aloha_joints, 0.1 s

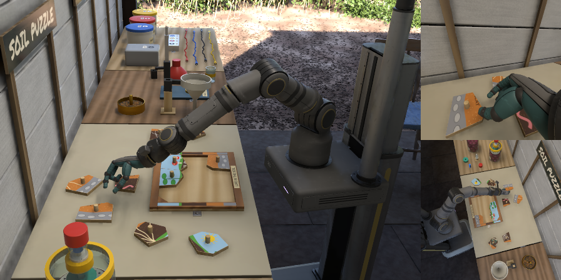R joints -26 47 -20 84 91 -6 -10, 698 103 908, 53 45 -72, 64 -76 0, 15, tips 13 20 104, 13 58 106, 5 37 62. Torso joints 522. Base. Camera 693 1216 1630, -21 -86 -46, -97 22 3
[-0.447, 0.820, -0.350, 1.460, 1.589, -0.110, -0.177, 0.18, 0.013, 0.020, 0.104, 0.013, 0.058, 0.106, 0.005, 0.037, 0.062, 0.522, 0.000, 0.000, 0.000]

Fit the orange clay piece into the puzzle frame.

[-0.449, 0.820, -0.355, 1.461, 1.577, -0.105, -0.166, 0.18, 0.013, 0.021, 0.104, 0.013, 0.058, 0.106, 0.005, 0.037, 0.062, 0.522, 0.000, 0.000, 0.000]
